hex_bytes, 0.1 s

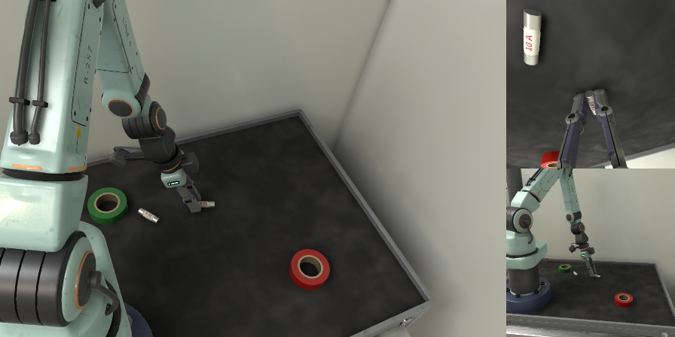R -26 641 442, 35 94 3, -7 0 100, 9. Camera 660, 9 77 63, 99 -12 0

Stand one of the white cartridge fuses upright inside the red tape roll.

7E58007B8800800800EF4
